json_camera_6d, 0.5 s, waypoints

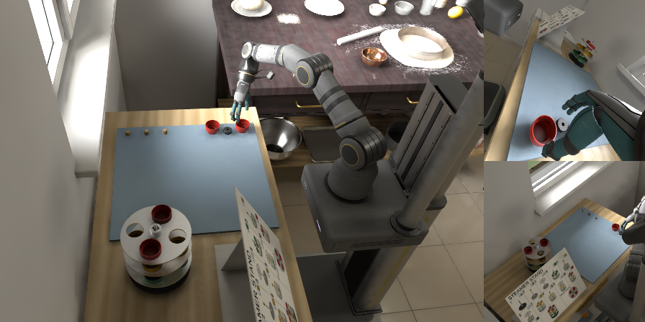R 0 -170 1567, 0 72 69, -48 61 -63, 64, tips 12 1 104, 18 78 105, 3 78 105. Base. Camera 1095, 8 -69 -72
{"arm": {"position": [0.000, -0.170, 1.567], "rotation": [0.879, 0.329, -0.346, -0.477, 0.611, -0.632], "gripper": 0.064, "thumb": [0.012, 0.001, 0.104], "index": [0.018, 0.078, 0.105], "middle": [0.003, 0.078, 0.105]}, "base": [0.000, 0.000, 0.000]}

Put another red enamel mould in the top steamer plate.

{"arm": {"position": [0.004, -0.139, 1.594], "rotation": [0.878, 0.328, -0.349, -0.478, 0.609, -0.632], "gripper": 0.064, "thumb": [0.012, 0.002, 0.104], "index": [0.018, 0.078, 0.105], "middle": [0.003, 0.078, 0.105]}, "base": [0.000, 0.000, 0.000]}
